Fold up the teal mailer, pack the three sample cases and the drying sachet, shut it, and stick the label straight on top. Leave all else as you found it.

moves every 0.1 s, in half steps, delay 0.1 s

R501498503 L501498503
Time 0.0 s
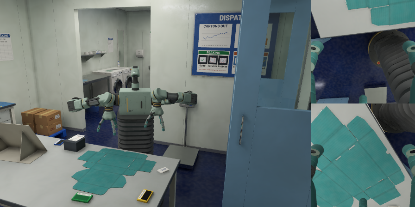C515 R420656640500600500600500507142t500418647i571541647m429541647e354614657 L505648643500600500400500493142t500582647i571459647m429459647e569602669

B500501497
B500503490
B500507479
B499511467
L501498503 B499515456
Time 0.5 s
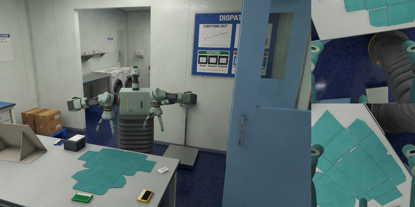C515 R416656642500600500600500502142t500418647i571541647m429541647e352614663 L502648641500600500400500498142t500582647i571459647m429459647e567602664

B499518447
R501496503 B500521439
B500523431
B500525424
B499526419
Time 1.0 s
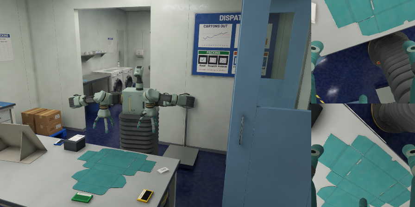C515 R405656654500600500598500480142t500418647i571541647m429541647e347614688 L489648634500600500402500520142t500582647i571459647m429459647e557602643

B500528416
B500529414
B500529413
B500528414
B500527417
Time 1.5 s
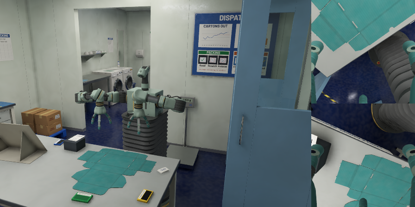C515 R395656674500600500588500452142t500418647i571541647m429541647e349614724 L469648631500600500412500548142t500582647i571459647m429459647e536602619

B500526421
B499524427
B499522434
B499519442
B500516451
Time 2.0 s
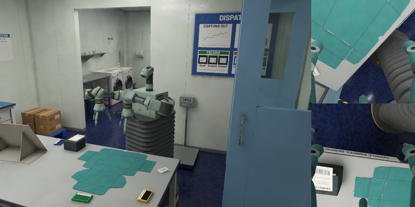C515 R391656692500600500573500432142t500418647i571541647m429541647e358614752 L452648632500600500427500568142t500582647i571459647m429459647e514602604

B500513462
B500509473
B499505484
hold
hold
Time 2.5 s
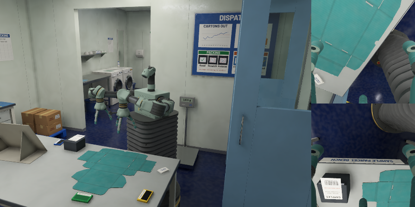C515 R391656699500600500567500426142t500418647i571541647m429541647e363614761 L446648634500600500433500574142t500582647i571459647m429459647e506602600

hold
hold
hold
hold
hold
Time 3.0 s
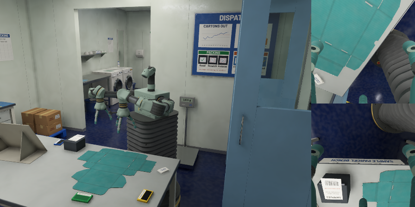C515 R391656699500600500567500426142t500418647i571541647m429541647e363614761 L446648634500600500433500574142t500582647i571459647m429459647e506602600

L519504491500492500500t500497500i498501500m502501500
L535512478500482500500t500489500i490506500m510506500
L562526459500466500500t500488500i490506500m510506500
L585536442500454500500t500490500i490506500m510506500
L603542430500444500500t500493500i491505500m509505500
L612546423500438500500t500494500i490506500m510505500
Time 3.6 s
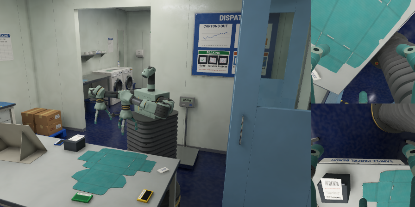C515 R391656699500600500567500426142t500418647i571541647m429541647e363614761 L457653626500600500419500559119t500568647i558466647m442466647e519607597

L616548422500436500500t500495500i490505500m510505500
L617550421500436500500t500494500i490505500m509506500
L618550423498436499500t500493500i490506500m510506500
L619550421498436499500t500492500i490506500m510506500
L619550421498434499500t500492500i496503500m504502500
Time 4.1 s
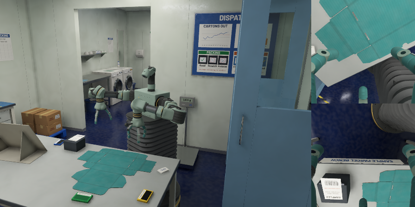C515 R391656699500600500567500426142t500418647i571541647m429541647e363614761 L476662613500600500403499525093t500559647i545474647m455474647e547615598

L617548421500434500500t500492500i496502500m504502500
L617548421500434500500t500492500
L617548421500436500500t500501499i496502499m504502499
L617548421498436499500t500491499i484509497m516510497
L616548422498436499500t500498500i498502500m502501500
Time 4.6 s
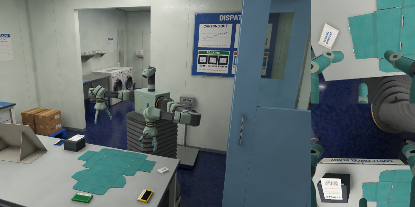C515 R391656699500600500567500426142t500418647i571541647m429541647e363614761 L498672598499600501402499482078t500551647i539477646m461477646e570620606

L610546427498438499500t500487499i490506498m510506498
L601542433498444499500t500500501i508495501m492495501
L582532447498456499500t500501500i507496501
L562524461498466499500
L538512477
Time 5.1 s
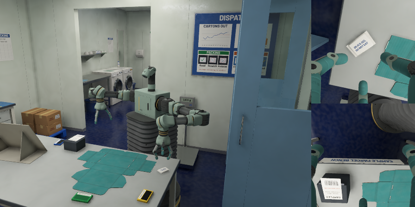C515 R391656699500600500567500426142t500418647i571541647m429541647e363614761 L517680584499600500414500448072t500545647i537478647m463478646e582621614

L520506489
L508500497500496500500
hold
hold
hold
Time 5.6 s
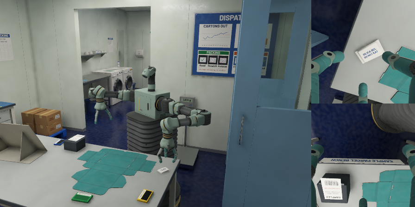C515 R391656699500600500567500426142t500418647i571541647m429541647e363614761 L521682582500600500418500442076t500546646i539477647m460477646e584621615

hold
hold
L500494504
L500494506
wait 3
L499496502
L497496501
L493496501 B499500502
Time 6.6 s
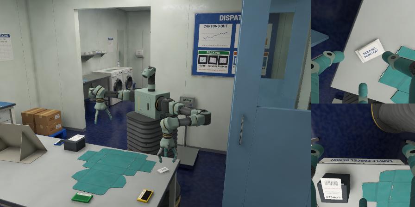C515 R391656699500600500567500426142t500418647i571541647m429541647e363614761 L521681582500600500418500442076t500546646i539477647m460477646e584621615

L487496499500502500500 B499500504
L483496499500504500500 B499500507
L477496497 B498500508
L470498494500506500500 B498500510
L466496494498506499500 B497500512
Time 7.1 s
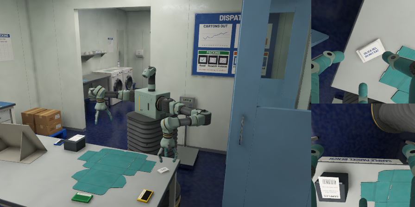C515 R392656697500600500569500428142t500418647i571541647m429541647e363614759 L521681582500600500418500442076t500546646i539477647m460477646e584621615

L459496494498508499500 B497500514
L454496492500508500500 B496500515
L447496491500508500500 B497500516
L444496490500508500500 B496500518
L437498489500510500500 B496500520
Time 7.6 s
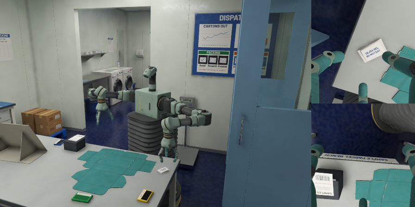C515 R396656692500600500573500431142t500418647i571541647m429541647e363614752 L522681583500600500419500442076t500546646i539477647m460477646e585622616

L434498488500510500500 B495500521
L432496487500512500500 B495500522
L427496487498512499500 B495499523
L424496486498512499500 B495499524
L420496484500512500500e426496459 B494500524
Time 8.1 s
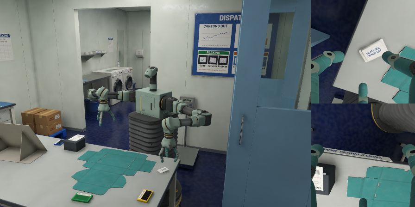C515 R401656686500600500578500437142t500418647i571541647m429541647e364614744 L523681583500600500419500442076t500546646i539477647m460477646e584623617

L418496484499514502500 B494500525
L418496484499514502500 B494500526
L416496483499514502500 B494500527
L414496484498514499500 B494500526
L414498484500514500500 B494500526
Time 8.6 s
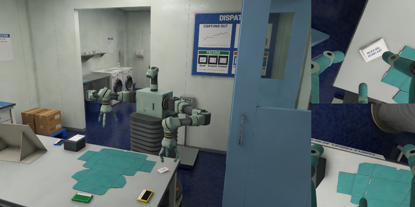C515 R408656680500600500583500444142t500418647i571541647m429541647e366615734 L523681583500600500419500441076t500546646i539477647m460477646e584623620

L414498484498514499500 B495500526
L414496484500514500500 B494500526
L416496483500514500500 B494499526
L415496485500514500500 B494499526
L419496486497514501500 B495500525
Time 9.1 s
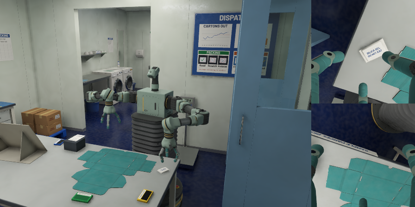C515 R415656674500600500588500452142t500418647i571541647m429541647e368615724 L523681583500600501419501441076t500546646i539477647m460477646e582622623

L420498484497512501500 B495500524
L423498483497512501500 B495500523
L426498485500512500500 B495500522
L429496488500512500500 B495500521
L434496488500512500500 B495500520
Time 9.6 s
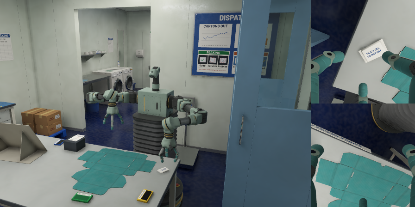C515 R422656669500600500591500459142t500418647i571541647m429541647e372614715 L523681583500600500419500442076t500546646i539477647m460477646e579622626

L437496489500510500500 B496500519
L442496489500510500500 B496500517
L448498489500508500500 B497499515
L454498492500508500500 B497500513
L459496494497506501500 B498500512
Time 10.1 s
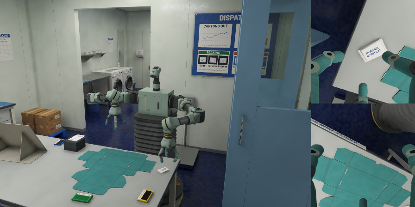C515 R427656666500600500594500465142t500418647i571541647m429541647e374614709 L522681583500600501419500442076t500546646i539477647m460477646e575622629

L464496494497506501500 B498500511
L472498495 B498500509
L476498496500504500500 B498500506
L483498499 B499500504
B499500503
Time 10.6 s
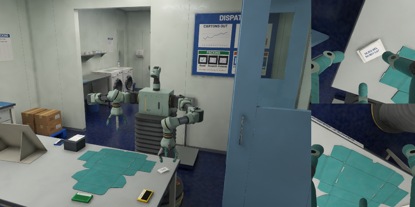C515 R430656665500600500595500467142t500418647i571541647m429541647e376615706 L522681583500600500418500442076t500546646i539477647m460477646e574621631

L493496501
hold
hold
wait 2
Lt500492502i498501502m502501502
Lt500471504i492503505m508505506
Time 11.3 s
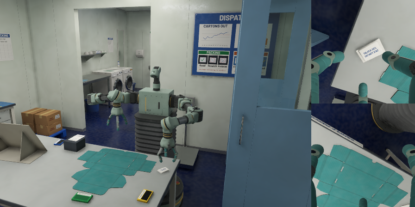C515 R430656665500600500595500468142t500418647i571541647m429541647e376615706 L521681583500600500418500442075t500545647i539477647m460477647e573621631

Lt500449499i482507508m517511508
Lt500436486i476509507m522514507
Lt500447480i481508504
Li488505500
Lt500491494i493503499m503502500
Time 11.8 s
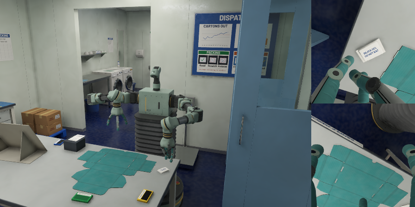C515 R430656665500600500595500468142t500418647i571541647m429541647e376615706 L521681583500600500418500442033t500471634i517486656m481490656e573621631

Lt500501501i494503497m502501498
Lt500512508i492507488m504502488
Lt500520511i498505470m505502470
Lt500523511i505502460m499499459
Lt500519507i509497465m494496465
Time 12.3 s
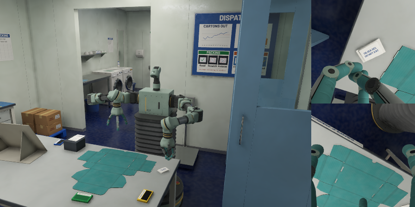C515 R430656665500600500595500468142t500418647i571541647m429541647e376615706 L521681583500600500418500442015t500480638i512495632m488495631e573621631

Li504495477
Lt500510503i503497494m498497494
Lt500504501i502499497m499499497
hold
Rt500512505i495497503m505497503
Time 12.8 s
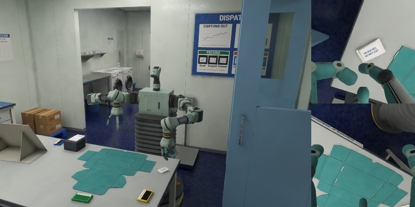C515 R430656665500600500595500468142t500418647i571541647m429541647e376615706 L521681583500600500418500442009t500500646i516491609m484491609e573621631

Rt500544510i483492507m516491507
Rt500575505i462482510m536479510
Rt500594485i452477507m546473507
Rt500573476i456478502m542475502
Rt500541479
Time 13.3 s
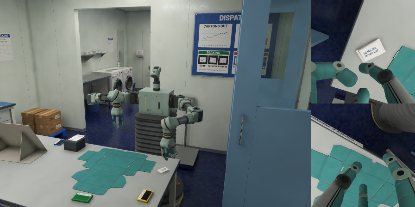C515 R430656665500600500595500468035t500522639i521517657m476513657e376615706 L521681583500600500418500442009t500500646i516491608m484491608e573621631

Ri493497500m506496500
Ri497498498m503498498
Rt500494504i496496489m506497489
Rt500483510i495493470m510495470
Rt500475512i502497460m500501457
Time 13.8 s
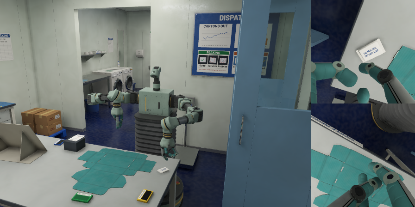C515 R430656665500600500595500468015t500523638i509508645m490505645e376615706 L521681583500600500418500442009t500500646i516491608m484491608e573621631

Rt500478509i507501466m494504464
Rt500481509i504503477
Rt500490504i502502492m498503494
Rt500496501i502501496m498501497
hold
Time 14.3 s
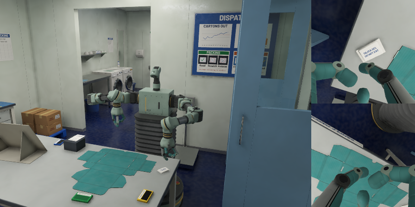C515 R430656665500600500595500468010t500502646i516509611m484509610e376615706 L521681583500600500418500442009t500500646i516491608m484491608e573621631

R492502488497492503500 L492498499497500503500
R482508471494480508500 L478498495494500508500
R466518445489462517500i500500499 L460498488489498515500
R452526422484446524500 L443498481485498520500
R439532401479434530500 L428498475481496525500
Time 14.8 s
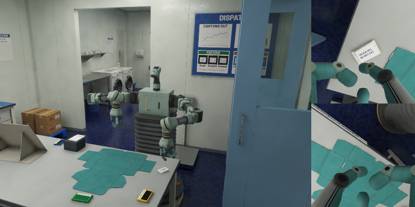C515 R425659656493600494599506486010t500500647i516509608m483509608e376613705 L515681580493600495419491442009t500500646i516491608m484491608e572623631

R431536389477428534500 L418500473478496528500
R426538385477424536500 L411500470477496529500
R425538383475422535500 L409500469476496531500
R425540383475420535500 L407500468476496531500
R425540383474420537500 L407500468476496533500
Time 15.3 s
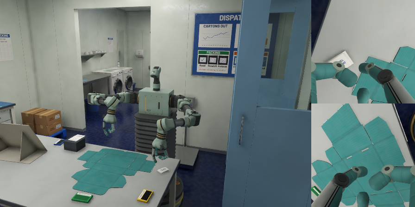C515 R412666636481595475593526527010t500500647i516509608m483509608e377613704 L500682574477596482424471442009t500500646i516491608m484491608e568629630

R425540383474420537500 L407500468474496532500
R425540383474420537500 L407502468476496533500
R423540382474420537500 L409500469474496531500
R423542382474420537500 L409502469476496531500
R421542381474420537500 L409502469476496531500
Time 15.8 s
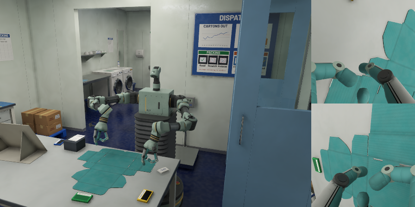C515 R398673612480584450560551562010t500500647i516509608m483509608e377622704 L482682567459585467433448447009t500500646i516491608m484491608e561637631

R421542381473420534500 L407504468476496533500
R422544384473422534500 L415514471476496531500
R425550387474424532500 L426526476479496526500
R440558410478440528500 L449538483483498519500
R460566440483460519500 L472542490
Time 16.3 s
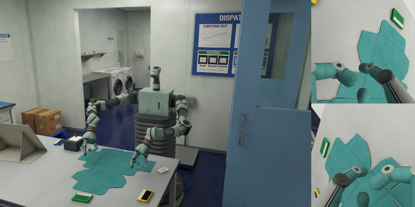C515 R384683590494573431513569572010t500500647i516509608m483509608e380633701 L466685561446571455446430454009t500500646i516491608m484491608e552647633

R478554469 L488536497
hold
hold
hold
hold
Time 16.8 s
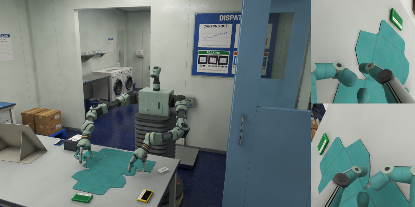C515 R381690586497569428503572569010t500500647i516509608m483509608e383638699 L464690560444569453447427456009t500500646i516491608m484491608e551651634

hold
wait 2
R507496505 L505496504
R507494505 L507496503
R507494505
hold
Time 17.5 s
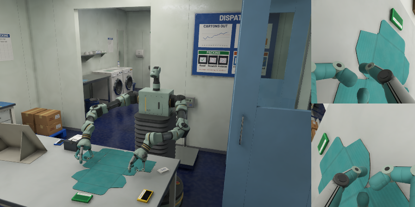C515 R382690586497569428503572569010t500500647i516509608m483509608e382638699 L464690560445569453447427456009t500500646i516491608m484491608e551651634

L503498503
hold
hold
R501512503 L499512502
R498530504 L496528500
R497544503 L491542501
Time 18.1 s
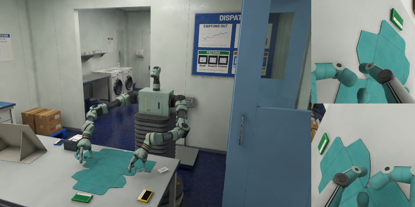C515 R382691586497569428503572569010t500500647i516509608m483509608e383639699 L464691560445569453447427456009t500500646i516491608m484491608e551651634

R495546502 L491544501499500502500
R497532503 L496532500
hold
hold
R503500503
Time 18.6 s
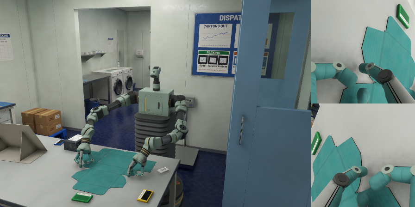C515 R381697586497569428503572569010t500500647i516509608m483509608e384643698 L463698560444568453448427456009t500500646i516491608m484491608e548655635

hold
hold
hold
R503500503 L501502503
R503506503 L501506503
R503510503 L501510503
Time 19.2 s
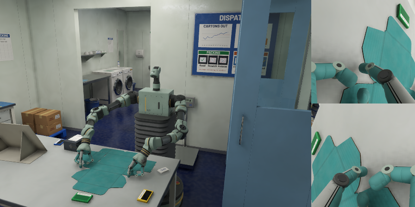C515 R381698586497569428503572569010t500500647i516509608m483509608e384643698 L463698560444568453448427456009t500500646i516491608m484491608e548655636

R503512503 L503512503
R503512503 L503512503
R503512503 L503514503
R503512503 L503514503
R503512503 L503514503
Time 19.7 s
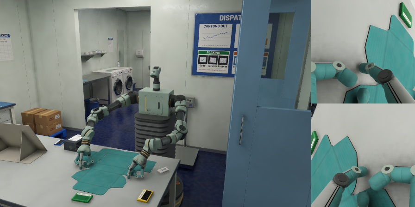C515 R381701586497569428503572569010t500500647i516509608m483509608e385645698 L463701559444568453448427456009t500500646i516491608m484491608e548656636

R504496502 L503496503
hold
hold
hold
Lt500499500
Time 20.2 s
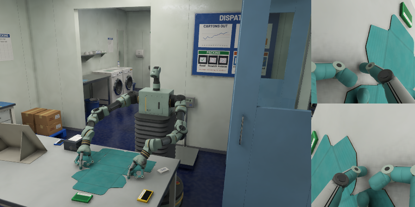C515 R381701586497569428503572569010t500500647i516509608m483509608e385644698 L463701559444568453448427456009t500500647i516491608m484491608e548656636

hold
R509496504 L497498507
R522500505500498500500t500501500 L488500514502502501500
R534502506502496501500 L477502523502504501500
R547502506502494501500 L467502532503506499500
R553502507504492502500 L461502536501508498500
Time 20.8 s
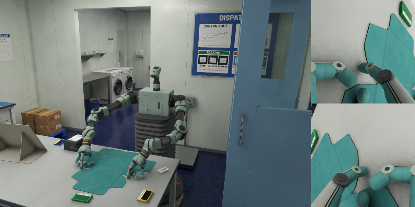C515 R383701586497569428503572569010t500499647i516509608m483509608e385644698 L461701561443568454448427456009t500500647i516491608m484491608e547656636

R559502505504492500500t500502499 L458502539501508498500
R554502509504492500500 L462502539501508498500t500498499
R546502519506494500500t500502498 L480502539502506496500
R538502533506496500500t500503498 L499502545504504495500
R533502546509498499500 L515502552505502493500
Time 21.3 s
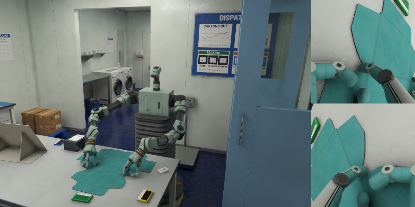C515 R392701588500571429499571571011t500498648i516509608m483509608e384644699 L455701567442569456445428459010t500501647i516491608m484491608e545657637

R534500555511498500500t500504498 L524500557507502494500
R535502558512498498500 L528500559508502492500
R531502550511498500500t500504498 L524502551t500497498
R522502535 L518502535
Rt500504498 L511502522
